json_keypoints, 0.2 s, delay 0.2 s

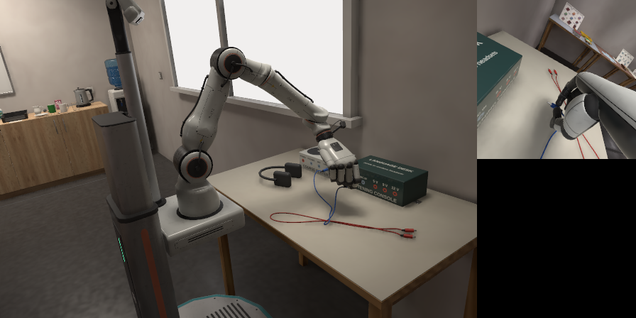R 567 -223 89, 6 -2 -100, -18 -98 1, 0, tips 24 61 154, 25 87 156, 9 62 99, -14 58 88, -30 56 79. Base. Camera -334 -1039 660, 46 82 -34, 85 -51 -10
{"arm": {"points": [559.7, -220.8, 208.6, 568.4, -213.5, 88.7, 564.8, -233.2, 89.0], "thumb": [24.3, 61.0, 154.1], "index": [25.4, 87.0, 155.8], "middle": [9.0, 62.1, 98.7], "ring": [-14.2, 58.2, 87.6], "little": [-30.1, 56.4, 79.3]}, "base": [0.0, 0.0, 0.000]}

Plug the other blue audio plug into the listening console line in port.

{"arm": {"points": [568.4, -134.3, 192.2, 575.8, -124.7, 72.4, 573.7, -145.1, 72.4], "thumb": [26.3, 71.0, 149.2], "index": [26.8, 78.0, 152.3], "middle": [9.1, 62.1, 96.8], "ring": [-14.3, 58.3, 86.4], "little": [-30.1, 57.4, 78.1]}}
